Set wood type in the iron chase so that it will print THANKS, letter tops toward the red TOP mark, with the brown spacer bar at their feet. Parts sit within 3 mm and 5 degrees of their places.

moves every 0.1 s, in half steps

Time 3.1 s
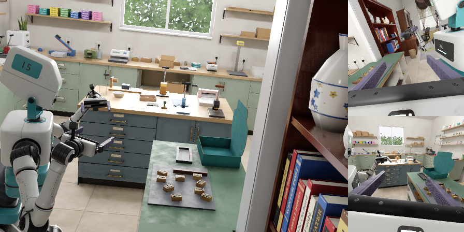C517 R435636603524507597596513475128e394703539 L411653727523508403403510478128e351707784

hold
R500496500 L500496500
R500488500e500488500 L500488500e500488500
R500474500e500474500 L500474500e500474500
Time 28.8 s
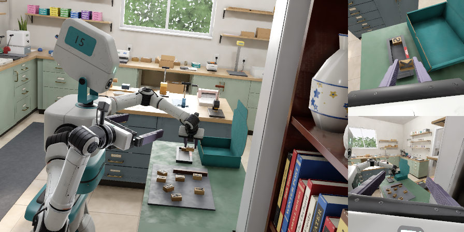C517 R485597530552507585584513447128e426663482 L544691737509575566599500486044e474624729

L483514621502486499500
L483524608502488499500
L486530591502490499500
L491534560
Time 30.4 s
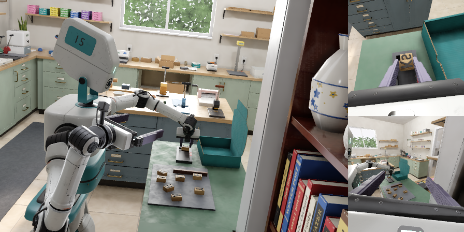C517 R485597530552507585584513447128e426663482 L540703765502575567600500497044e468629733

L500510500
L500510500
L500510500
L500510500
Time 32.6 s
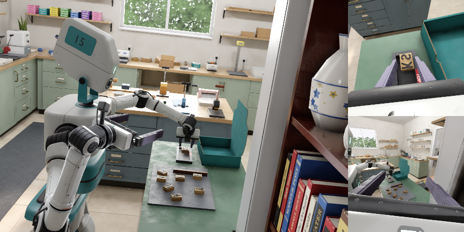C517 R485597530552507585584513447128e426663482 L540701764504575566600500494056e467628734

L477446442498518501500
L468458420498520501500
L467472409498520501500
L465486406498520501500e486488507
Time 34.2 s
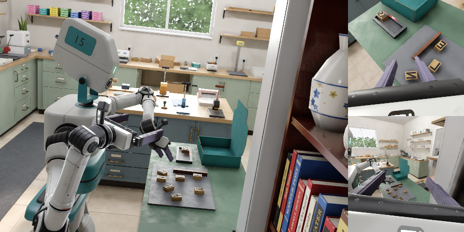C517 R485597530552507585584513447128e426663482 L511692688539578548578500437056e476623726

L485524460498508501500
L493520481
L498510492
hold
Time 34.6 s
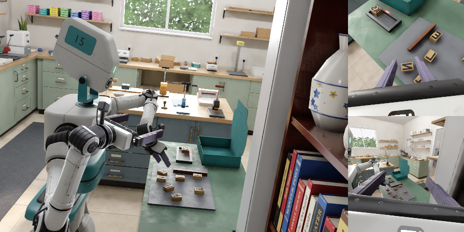C517 R485597530552507585584513447128e426663482 L508696680541579546574500433056e481625722

L500500500
hold
L501504502
L500516500
L500528500500502500500
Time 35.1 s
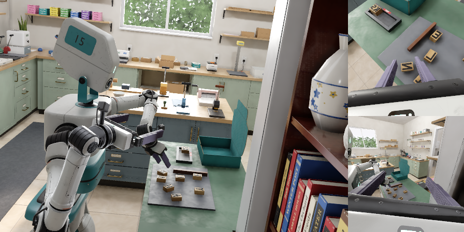C517 R485597530552507585584513447128e426663482 L508697680541579546574500433056e481626722

L500538500
L500540500
L500532500
L500520500
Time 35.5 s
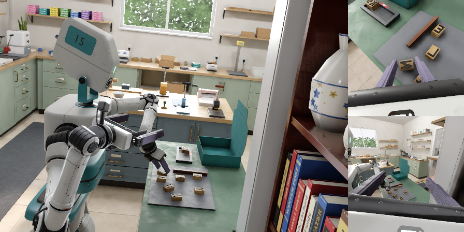C517 R485597530552507585584513447128e426663482 L508705680542579545574500433056e481630721

hold
hold
L500500500
hold
L500500500500500500479
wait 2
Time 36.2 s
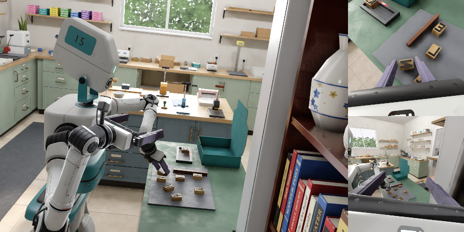C517 R485597530552507585584513447128e426663482 L508707680542579545574500432056e481631721

hold
hold
hold
L500494500
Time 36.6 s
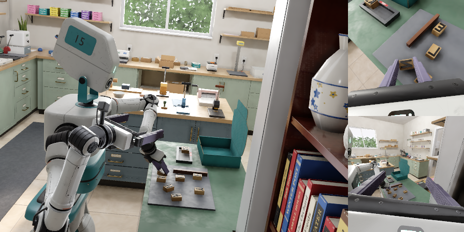C517 R485597530552507585584513447128e426663482 L508707680542579545574500432044e481631721

L500482500
L502464504500498500500
L505444515500494500500e486468511
L515438535500488500500e473462527
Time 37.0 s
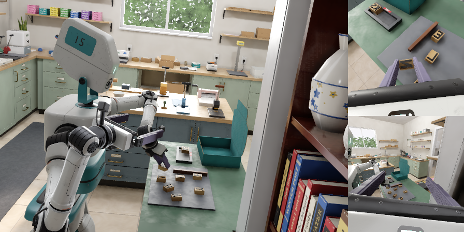C517 R485597530552507585584513447128e426663482 L509697682541579546576499435044e480626723

L528450567501480502500e454472547
L537466591500474500500e446486549
L540482601502474499500e444498549
L541488602502474499500e453500536
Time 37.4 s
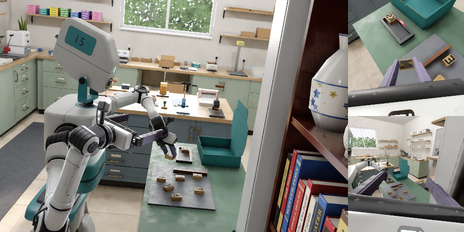C517 R485597530552507585584513447128e426663482 L517691702531579553586500450044e469623733

L541494602502474499500
L542496600502474499500
L540500601502476499500
L542502600501476497500
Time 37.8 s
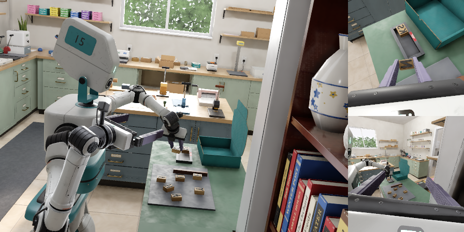C517 R485597530552507585584513447128e426663482 L526690724519579558595500468044e462624738

L542502600501474497500
L542506600502474499500e504500498
L542512600502476499500e514496491
L538520593502478499500
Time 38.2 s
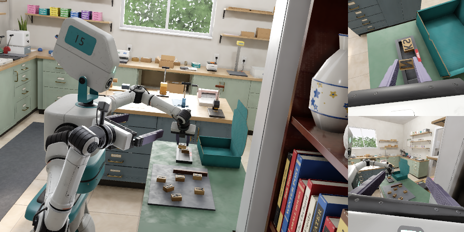C517 R485597530552507585584513447128e426663482 L533692743509579560599501485044e462624737

L534528579502480499500
L527534560502484499500
L517536534501492497500
L508528512501498497500
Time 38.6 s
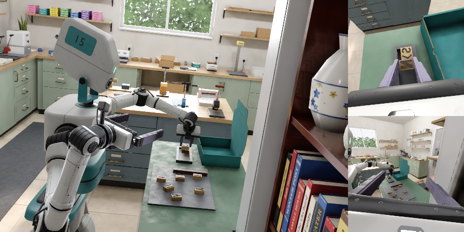C517 R485597530552507585584513447128e426663482 L539699757502579561600500497044e467627734

L503514501
hold
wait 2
L500502500
L500506500
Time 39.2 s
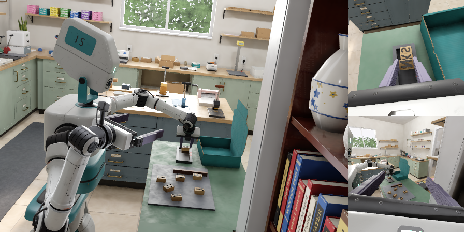C517 R485597530552507585584513447128e426663482 L539700757502579561600500497044e468627734

L502510499
L502510499
L500510500
L500510500
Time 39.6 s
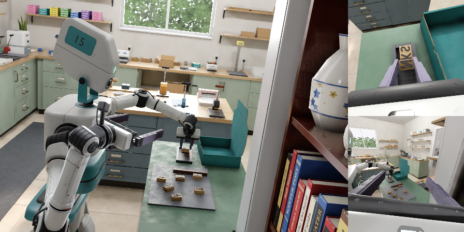C517 R485597530552507585584513447128e426663482 L539703757502579561600500497044e468628734

L500510500
L500510500
L500510500
L500510500
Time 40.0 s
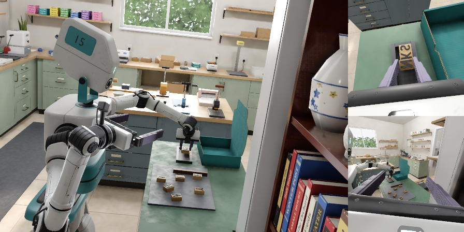C517 R485597530552507585584513447128e426663482 L539705757502579561600500497044e469629733

L500508500
L503506501
L504506503
L504506503
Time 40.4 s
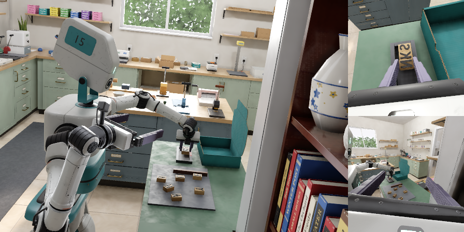C517 R485597530552507585584513447128e426663482 L540707757502579561600500497044e469630733

L504506503
L503506501
hold
hold
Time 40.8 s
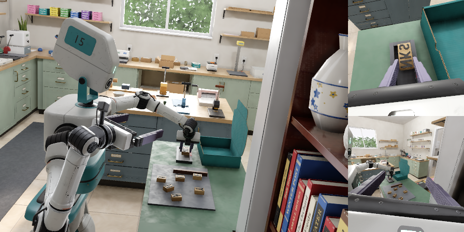C517 R484597530552507585584513447128e426663482 L540707758502579561600500497044e470630732

L501502502
hold
hold
L501502502500500500512
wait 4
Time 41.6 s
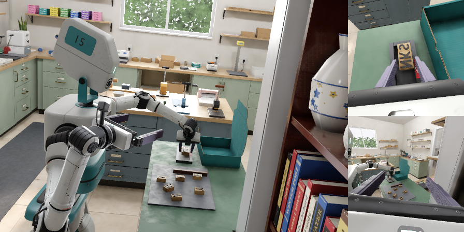C517 R485597530552507585584513447128e426663482 L540708758502579561600500497056e470630733

hold
L500494500
L500480500500504500500
L498460492497512499500
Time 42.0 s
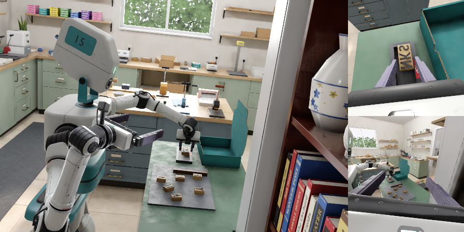C517 R485597530552507585584513447128e426663482 L540706758503579561600500495056e469630733

L497442475494524501500
L495438453490538503500
L492448428488550503500
L488464410487556504500
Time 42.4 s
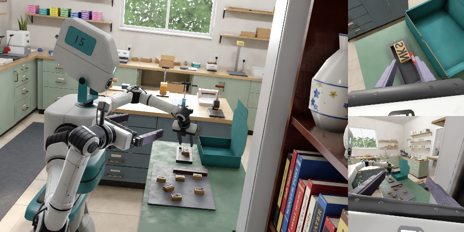C517 R485597530552507585584513447128e426663482 L539693745520583551593500464056e458626740

L488480401487560506500
L489490399488560508500e469492513
L490494396489560510500
L490498396490560512500
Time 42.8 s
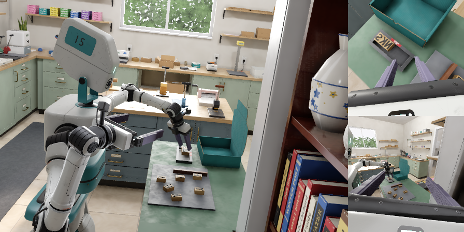C517 R485597530552507585584513447128e426663482 L536690723535588532567500426056e451625743

L488502397490560512500
L488502397491560513500
L488500397494560514500
L488500397494560514500
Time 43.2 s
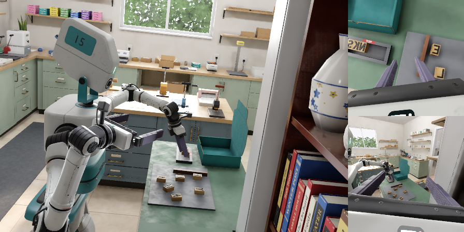C517 R485597530552507585584513447128e426663482 L534690704536592513533501406056e452624743

L488500397495560513500e529484486
L489500399497560512500
L489500399500560513500
L488500397501560515500
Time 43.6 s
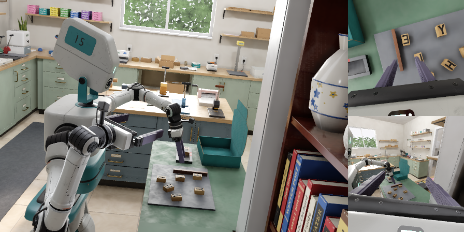C517 R485597530552507585584513447128e426663482 L531690678527596496482501402056e461621738

L488500397503560514500
L489500399504560513500
L486500398506560513500e566482439
L488500397505560511500e564480431
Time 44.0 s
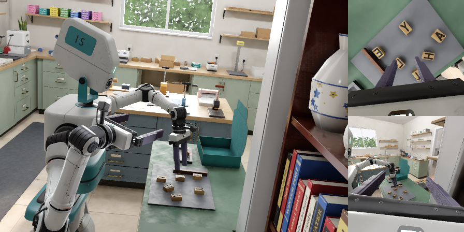C517 R485597530552507585584513447128e426663482 L528690659515599491445500416056e475618726

L489500399507560510500
L489504399509560509500
L488508397511560508500
L488512401510558506500
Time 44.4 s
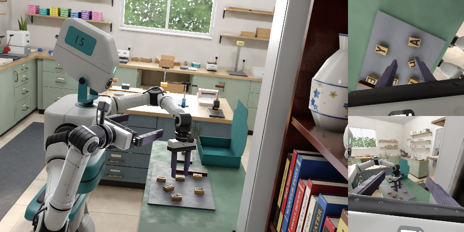C517 R485597530552507585584513447128e426663482 L526691634502600495411500454056e489616707

L489520410509550505500
L491524427507540501500
L495528453504524500500
L498524479502512499500
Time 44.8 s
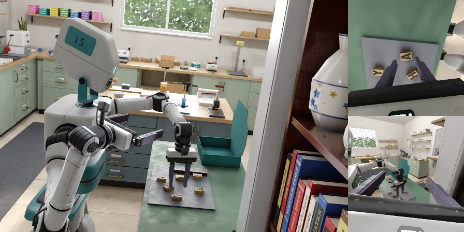C517 R485597530552507585584513447128e426663482 L524697620500600500402500478056e496619690

L499514494
hold
L500500500
hold
L500504500
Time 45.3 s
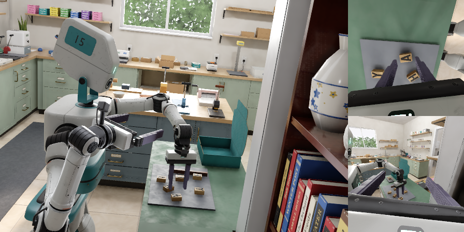C517 R485597530552507585584513447128e426663482 L524698620500600500402500479056e497620689

L501516502
L499530503
L499538503
L498540501
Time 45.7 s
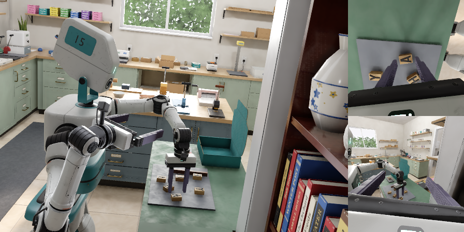C517 R485597530552507585584513447128e426663482 L524703620500600500402500479056e497623689

L500532500
L499520498
L500508500
hold
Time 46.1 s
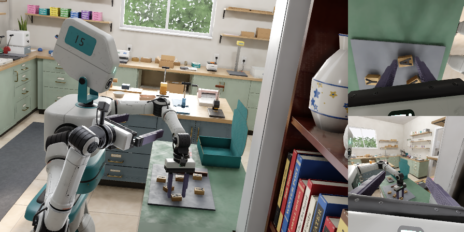C517 R485597530552507585584513447128e426663482 L524708620500600500402500479056e497625689

hold
L500500500
L502500499500498500480
hold
L500500500500500500500
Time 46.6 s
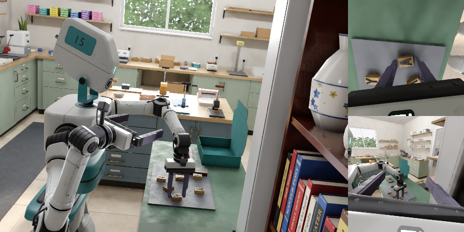C517 R485597530552507585584513447128e426663482 L524708620500600500402500478056e497625689

hold
hold
hold
L500494500
L500480500
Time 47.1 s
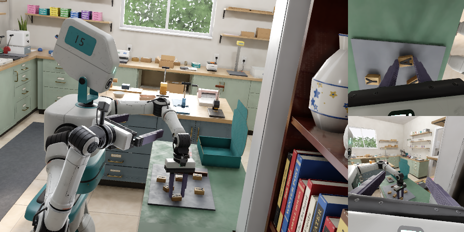C517 R485597530552507585584513447128e426663482 L524708620500600500402500478044e497625689

L501460506
L502438519500502500500e490460520
L505430547501504502500
L511442586501506502500
